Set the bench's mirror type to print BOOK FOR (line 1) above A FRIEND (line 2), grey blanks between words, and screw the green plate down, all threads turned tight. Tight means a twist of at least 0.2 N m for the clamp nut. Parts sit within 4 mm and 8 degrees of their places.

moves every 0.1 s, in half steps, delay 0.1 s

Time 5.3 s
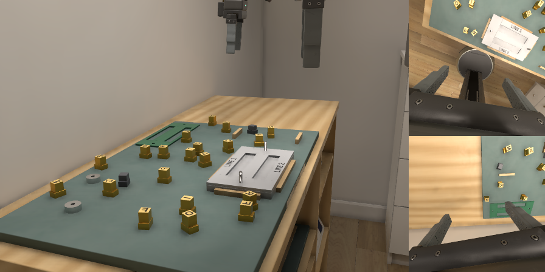C516 R521522533493600501479499402110e582434542 L537516400500600500521500598110e516415349

R542486547497498508500e569506523
R545490544495498509500e571512524
R548496540495496509500e573520523
R547504534493494509500e573528523
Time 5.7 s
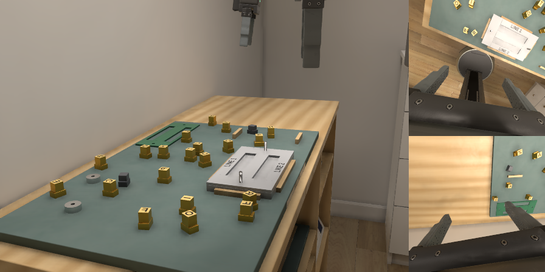C516 R530519543487599497481495402110e597435547 L537516400500600500521500598110e516415349

R544510527491492510500e570536522
R542516517490488511500e568544521
R538526507488486512500e563556521
R530534498486486513500e559566520
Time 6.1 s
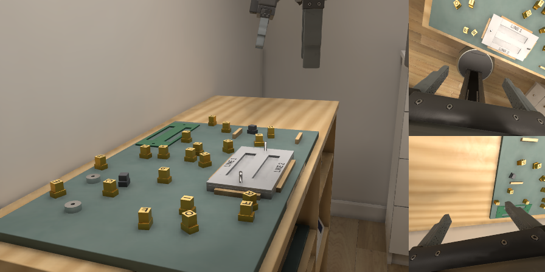C516 R541523548478597487491485402110e617447553 L537516400500600500521500598110e516416349

R522542486485484515500e549576518
R512550473483480516500e538584516
R500558461482480514500e520596515
R489566448480478513500e504604514
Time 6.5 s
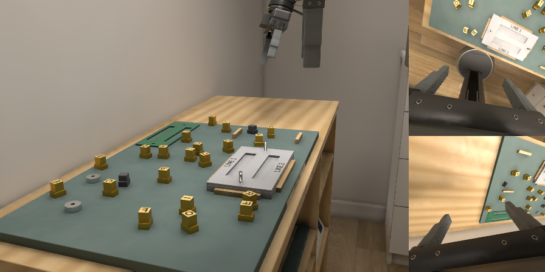C516 R544532544470592474505474404110e625460556 L538515401500600500521500598110e516416349

R477570432478476514500e491608508
R463570416479474516500e472606506
R453566402480470515500e452602499
R442556386481464517500e430600493
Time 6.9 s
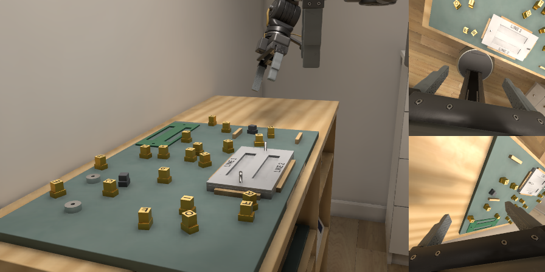C516 R538547529468583454526461412110e623483558 L537516401500600500521500598110e516415349

R439546374485460515500e416586486
R438534366487456516500e402574479
R439520363492454517500e390558473
R443510363497452519500e384540468
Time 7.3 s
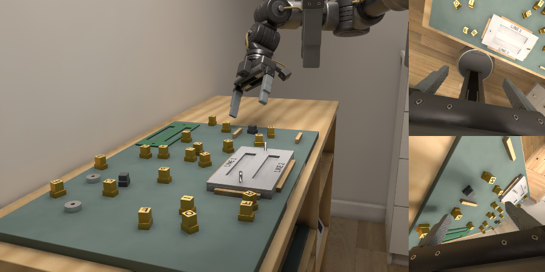C516 R522557497478572434561458433109e598506554 L537516401500600500521500598110e516416349

R450502365500450520500e379518463
R460498367503448518500e376506456
R465494374507448517500e373492448
R471488388511448519500e381472447
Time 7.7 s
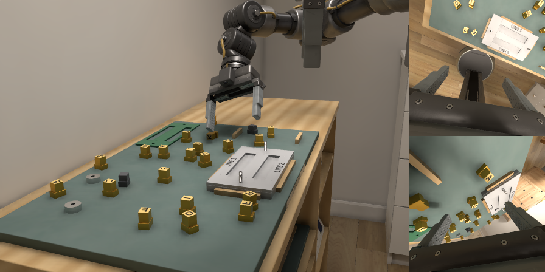C516 R513557468494572431587470461110e571507545 L537516401500600500521500598110e516416349

R479486400515448520500e388454444
R487488414519450520500e395446439
R490490430522452521500e405440436
R490492446523456518500e418432437
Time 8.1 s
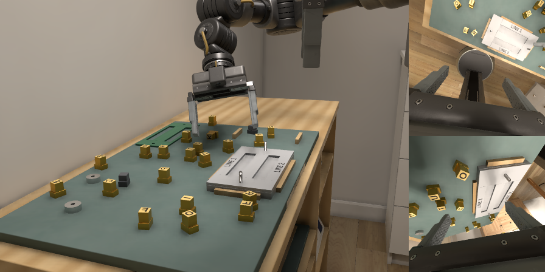C516 R509554449507581442599488495110e548496531 L537516400500600500521500598110e516416349

R489490459525458518500e426428434
R489490470528460519500e436426434
R490492482527464517500e450426439
R488492492527466517500e459426441
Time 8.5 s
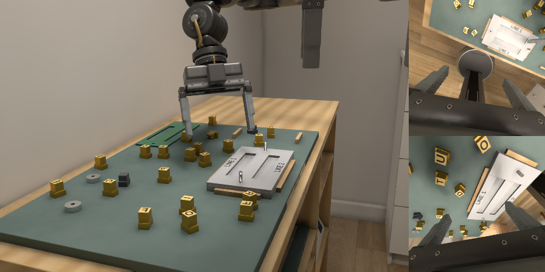C516 R507553442511591460598498521110e537484521 L537516400500600500521500598110e516416349

R485490500526470515500e467430438
R485490505525474513500e474436444
R484490509525478513500e480442450
R485490511523480512500e486446452
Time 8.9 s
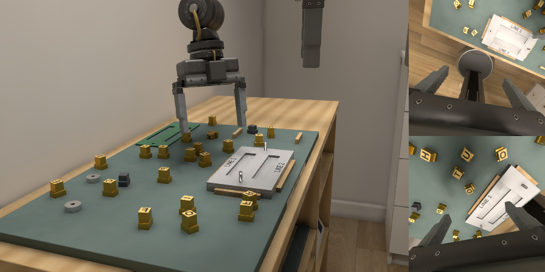C516 R503551443506598483590502544110e528466506 L537516400500600500521500598110e516416349

R486486513519484509500e491452458
R486486513517486508500e493460464
R490490511514490507500e494474472
R491492510511492504500e497478477
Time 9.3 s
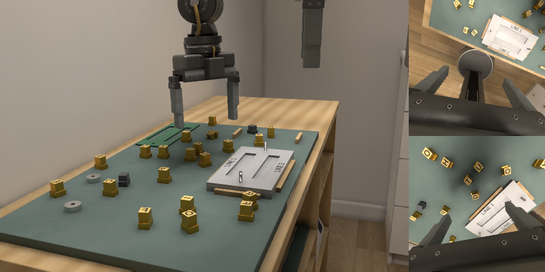C516 R500548445501600496584501554110e527457498 L537515400500600500521500598110e516415349

R494496507508494503500
R495496504
hold
hold
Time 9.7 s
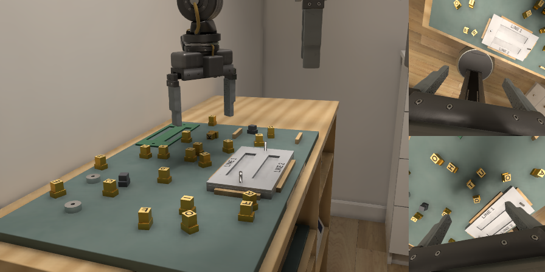C516 R499547446500600500583500556110e526455496 L537516400500600500521500598110e516416349

R500504500 L497500499500496500500
R502520499 L486506497500478500500
R502540499502500499460 L471514493500458500460
R500558500502500499460 L456524489500434500460
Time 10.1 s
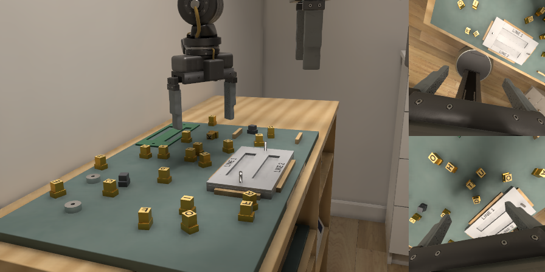C516 R499551446500600500583500556110e525458496 L534517400500600500504500600110e514417348

R499564498500500500460 L443534485500416500460e475528482
R500540500500500500460 L441538484500410500460e474530481
R500512500500500500460 L442536486501410502460e472534481
R500500500501500502460 L443538485501408502460e472538481
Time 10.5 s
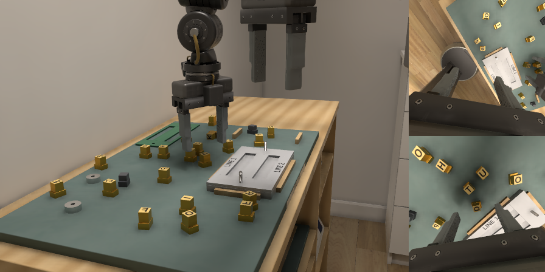C516 R499560446501600500583499556065e524465495 L523524397501600500449501586069e510422345

R502498499501500502466 L441540484500408500461e472540481
L439542485500410500500e475540482
R498500501 L439544485501408502500
L441544484501408502500
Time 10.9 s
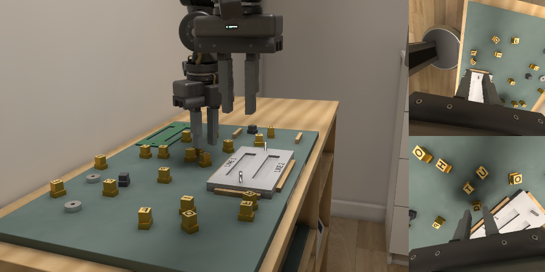C516 R499560446500600501583500556023e524464495 L510533394501600500406501533023e504431341

L441544484500410500500
L441546484500408500500
L441546484498408501500e481544491
L442548486499408503500e483544492
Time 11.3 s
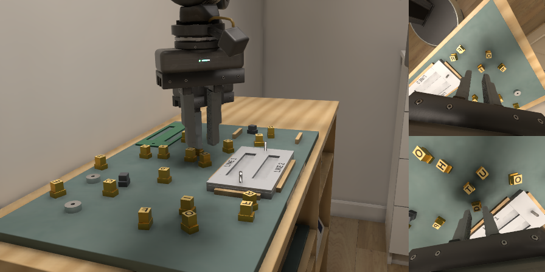C516 R499560446500600501583500556023e524465495 L497543390501600500407501464023e498442337

L442550486501410502500e484548487
L442550486501410502500
L442550486501412502500
L451544488500426500500
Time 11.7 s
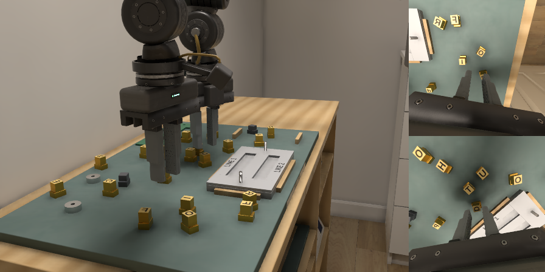C516 R499560446500600501583500556023e524464495 L484554388500600500451500413023e494453335

L463534490500444500500
L481518495499470503500
hold
hold
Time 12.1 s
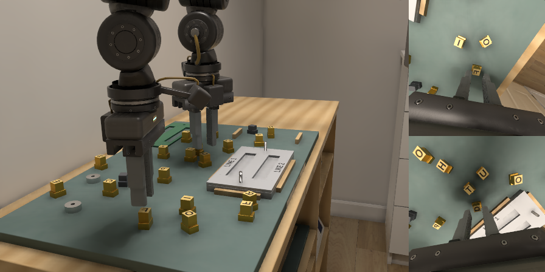C516 R499560446500600501583500556023e524465495 L477560386500600500484500401023e492461334

hold
R500516500 L503516501500498500500
R500532500497500499500 L503532501
R500534500 L503534501502498499500
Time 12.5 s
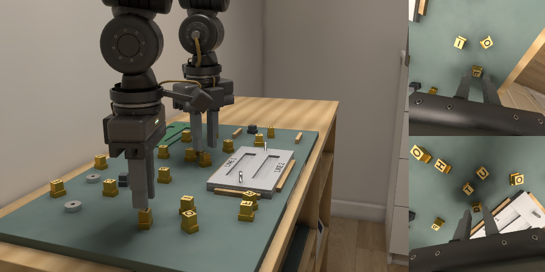C516 R499564446500600500583500556023e524467495 L478564386500600500485500401023e492464335

R500524500 L501524502
R499514498 L502516499500500500500
R502506499500500500477 L502508499500500500477
R502502499
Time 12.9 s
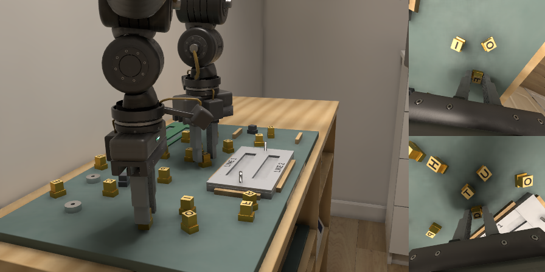C516 R499567446500600500583500556023e523470495 L478567386500600500485500401023e492467335

hold
hold
R500496500 L500494500
R500468500 L500466500
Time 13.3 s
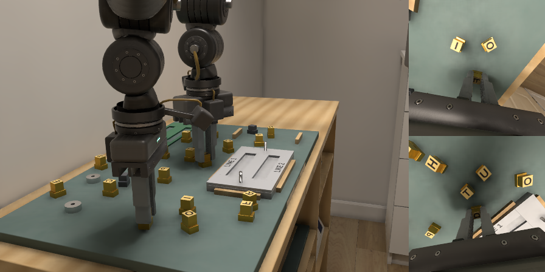C516 R499567446501600500583500556015e523470495 L478567386500600500485500401015e492467335

R502440499500496500500e507450501 L500440500e508452494
R509442492500478500500 L502440499
R520460481499456498500 L502458499
R526480469498432496500 L500480500
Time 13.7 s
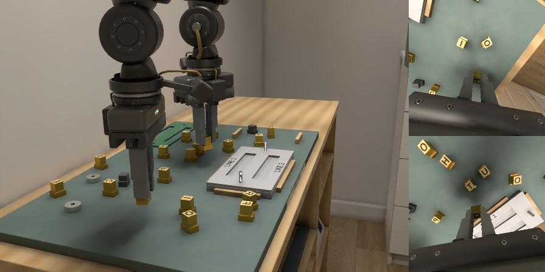C516 R501556444501600499572500569015e524461494 L478556386500600500486500401015e493458333

R529494461496414495500
R532496458496408495500
R535492459494408496500e495480469
R537492460494408496500e496478467
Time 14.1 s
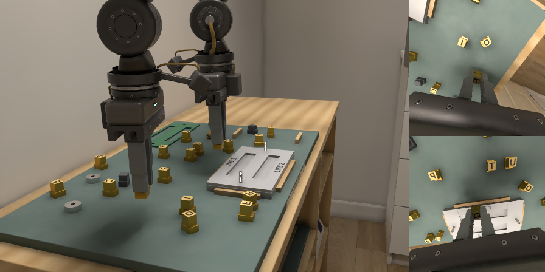C516 R507555436504600498521501598015e523458490 L478556386501600500486500401015e493458333

R537494460492408497500e496482467
R535496459490406498500
R535498459490406498500
R535502459490408498500
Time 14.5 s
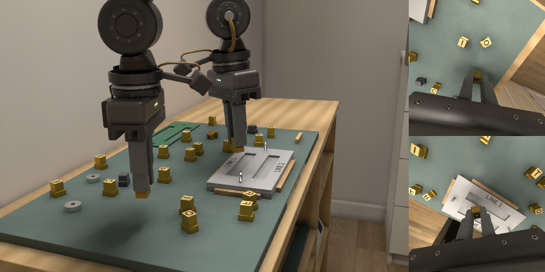C516 R515554428508600497453506588015e523454482 L478556386500600500485500401015e493457333

R535504459488410498500
R530506468491426500500
R520506476494446501500
R512508486496470500500
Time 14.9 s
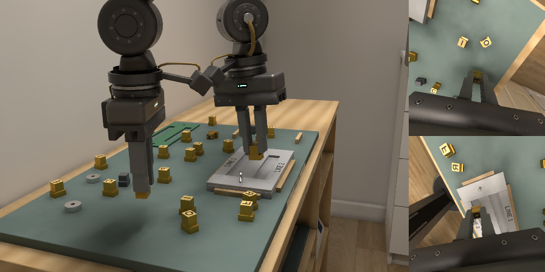C516 R521555420511599496411511545015e522454475 L478556386500600500485500401015e493458333

R503508497497490499500
hold
hold
hold
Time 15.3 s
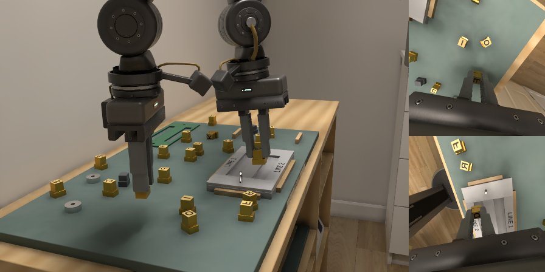C516 R522557419512599496408512537015e521455474 L478556386500600500485500401015e493458333

R502512499e500502489
R503524501501500502500e497512488
R501526502
R502522504
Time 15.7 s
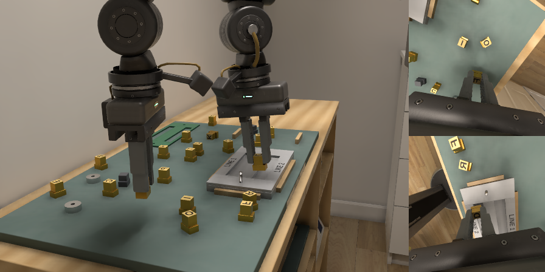C516 R522560419511599496408512537015e521456473 L478556386500600500485500401015e493458333

R502514504
R502508506
R502506504
hold
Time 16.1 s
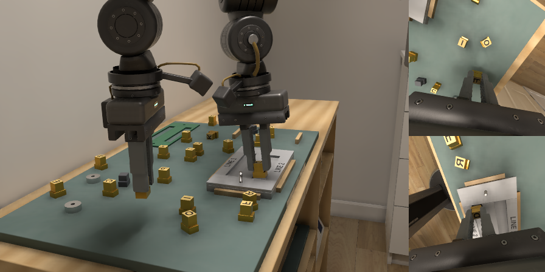C516 R523563420511599496408512537015e520459473 L478556386500600500485500401015e493458333

R498502501
R496504502
R498504501502500506500
R502504499506500513500
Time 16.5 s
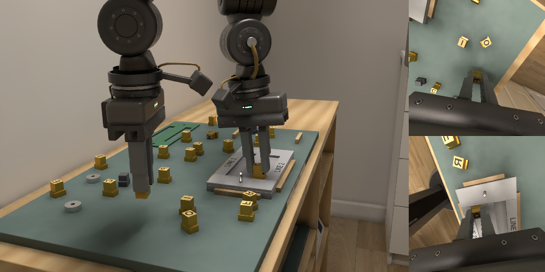C516 R522564420511599496408511537015e520459473 L478556386500600500485500401015e493458333

R502502499506500515500
R504502498506500513500
hold
R502502499502500504510
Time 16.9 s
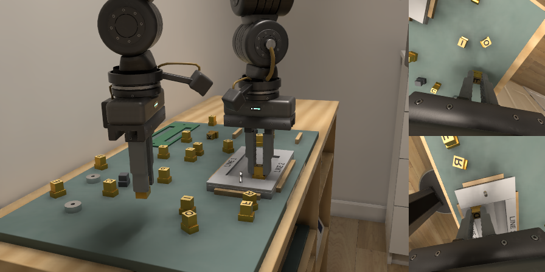C516 R523564419500600500407500537015e520458469 L478556386500600500485500401015e493458333

R502502499501500502508
hold
hold
R500496500
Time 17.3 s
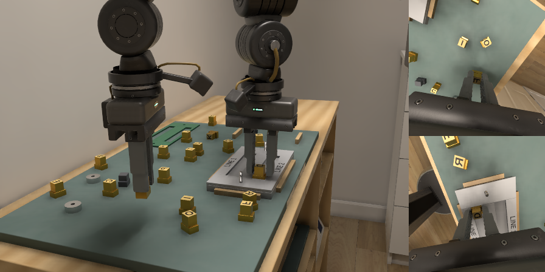C516 R523565419499600501407499537023e520458468 L478556386500600500485500401015e493458333

R501472502
R502452506500502500500 L504498505500498500500
R507460525500512500500 L519492524499480498500
R512480554499526498500 L540486548497460497500
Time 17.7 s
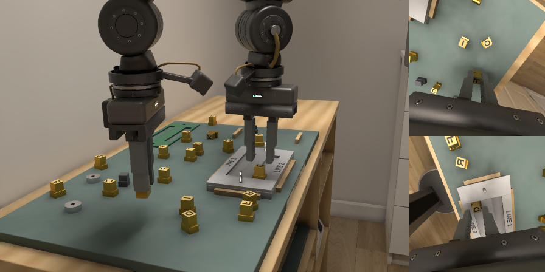C516 R523558420499600501408499539023e521454469 L478555387501600500488501401015e493458334

R519492583499540498500e513488581 L559486575496440495500
R524494605500548500500e522488595 L574490596495422493500
R526496611500552500500e528492605 L581494602493414494500
R528498610500554500500e536496609 L580496600491414495500e517502604
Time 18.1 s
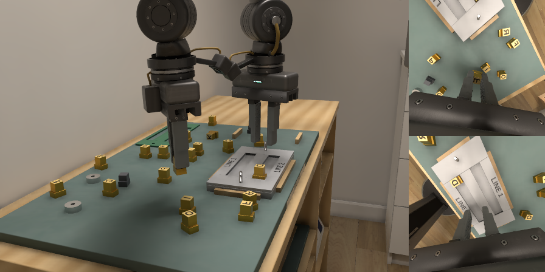C516 R527556439500600500424500565023e524451485 L492553404504600498537497407015e493459346

R527500608500552500500e542500608 L580504600491416495500e525504607
R526502611500552500500e551504609 L580508598491416495500e531512602
R526506611502552499500e560506605 L565512581492430497500e526508585
R525508609502552499500e570524611 L548512560495448498500e523512562
